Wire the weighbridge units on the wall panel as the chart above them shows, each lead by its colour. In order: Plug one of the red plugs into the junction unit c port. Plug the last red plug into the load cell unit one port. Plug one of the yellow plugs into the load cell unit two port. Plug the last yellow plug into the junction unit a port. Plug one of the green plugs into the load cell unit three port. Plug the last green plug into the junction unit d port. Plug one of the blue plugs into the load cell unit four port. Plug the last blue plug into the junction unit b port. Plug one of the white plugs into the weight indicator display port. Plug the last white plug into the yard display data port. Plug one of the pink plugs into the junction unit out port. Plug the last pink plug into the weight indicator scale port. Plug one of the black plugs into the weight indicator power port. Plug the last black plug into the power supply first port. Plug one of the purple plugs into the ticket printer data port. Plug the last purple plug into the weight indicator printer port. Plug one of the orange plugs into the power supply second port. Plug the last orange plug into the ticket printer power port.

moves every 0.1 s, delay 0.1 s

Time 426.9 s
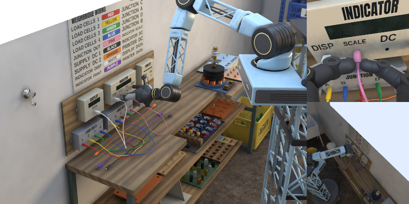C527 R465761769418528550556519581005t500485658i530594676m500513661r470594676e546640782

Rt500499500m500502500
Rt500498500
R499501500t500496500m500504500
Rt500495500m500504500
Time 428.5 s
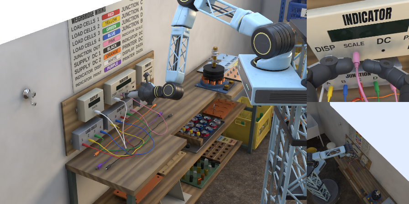C527 R470757767418528550556518581013t500481658i530624657m500517660r470624657e548637783

R531484526501500496500
R532494540501500494500
R532504547502500493500
R531514547502501492500
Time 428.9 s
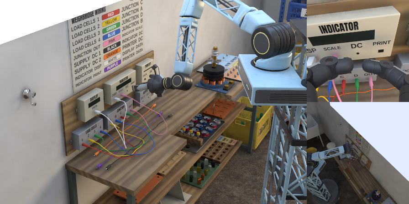C527 R482752779420533550557514581013t500481658i530624657m500517660r470624657e557626786

R529522544501501492500
R528528542501501492500
R528532540501500492500
R527534540502500492500
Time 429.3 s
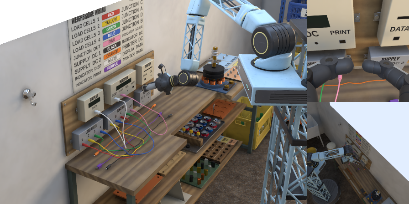C527 R494761797424540552559506581013t500481658i530624657m500517660r470624657e565624791

R526533540502501492500
R526533539501501492500
R526533539501501492500
R527533539501500492500
